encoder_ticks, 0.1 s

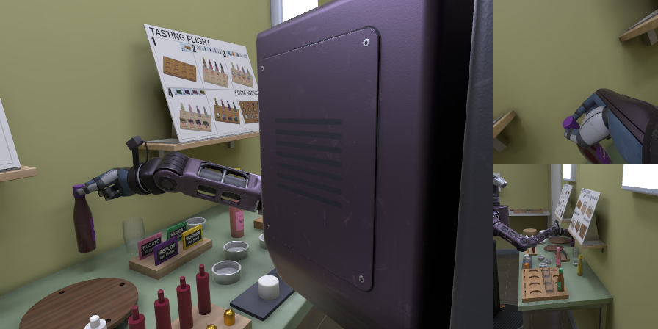R joints 56 3 -59 80 19 -34 111, 600 215 1030, 14 96 -26, 99 -14 0, 7, tips 12 26 104, 13 53 105, 6 38 52, -8 34 48, -18 34 43. Torso joints 656. Base. Camera -114 217 1178, 87 -47 -18, -48 -87 -4
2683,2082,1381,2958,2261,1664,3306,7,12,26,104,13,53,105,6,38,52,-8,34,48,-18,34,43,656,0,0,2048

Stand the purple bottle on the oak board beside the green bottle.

2671,2155,1423,3102,2238,1550,3345,0,16,54,92,18,26,92,6,38,52,-8,34,48,-18,34,43,655,0,0,2048
